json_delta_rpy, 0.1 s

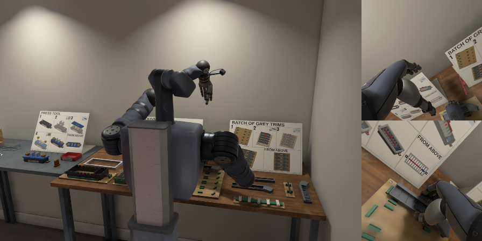R 541 -40 41, -1 -1 -100, 100 3 -1, 31, tips 15 24 124, 21 70 125, 4 70 125, -12 70 122, -28 67 109. L 615 -82 413, 0 0 -100, -100 0 0, 96, tips 15 12 123, 21 -106 124, 4 -106 125, -13 -107 122, -28 -104 102. Base. Camera -929 -317 705, 94 24 -25, 25 -97 -2

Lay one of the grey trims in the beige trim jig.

{"right": {"position": {"x": 0.6, "y": 0.2, "z": -5.3}, "grip": 0.17}}
